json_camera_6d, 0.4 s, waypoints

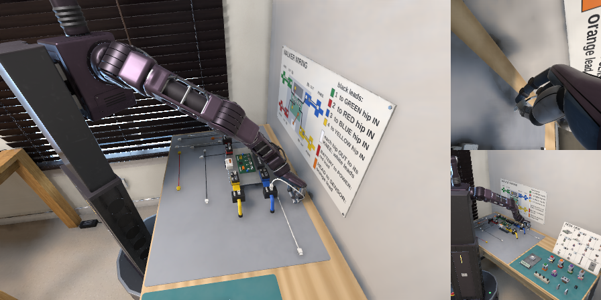R 266 190 762, 3 99 11, 96 1 -29, 0, tips 7 36 102, 20 45 104, 6 37 54, -8 34 48, -18 34 44. Base. Camera 646, -8 -80 -60
{"arm": {"position": [0.266, 0.190, 0.762], "rotation": [0.289, -0.112, 0.951, 0.957, 0.008, -0.290], "gripper": 0.000, "thumb": [0.007, 0.036, 0.102], "index": [0.020, 0.045, 0.104], "middle": [0.006, 0.037, 0.054], "ring": [-0.008, 0.034, 0.048], "little": [-0.018, 0.034, 0.044]}, "base": [0.000, 0.000, 0.000]}

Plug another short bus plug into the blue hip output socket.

{"arm": {"position": [0.265, 0.186, 0.759], "rotation": [0.289, -0.112, 0.951, 0.957, 0.008, -0.290], "gripper": 0.000, "thumb": [0.015, 0.051, 0.095], "index": [0.016, 0.033, 0.098], "middle": [0.006, 0.038, 0.053], "ring": [-0.008, 0.036, 0.047], "little": [-0.018, 0.035, 0.043]}, "base": [0.000, 0.000, 0.000]}
